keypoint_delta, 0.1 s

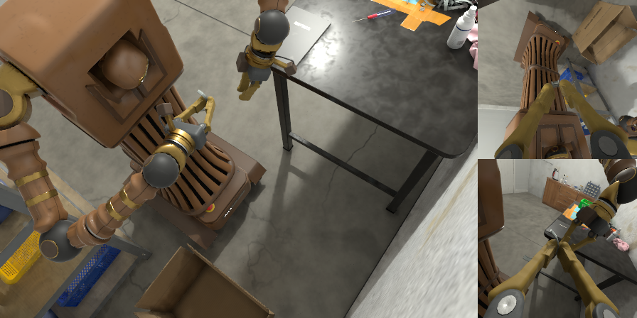R -200 710 469, 36 25 90, 93 -8 -35, 2. L -121 784 542, -42 90 -12, 18 -4 -98, 11. Camera 1681, -16 90 41, 99 17 0

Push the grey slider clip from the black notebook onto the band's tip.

R496489509496509498488508503 L496462501471487511481490503
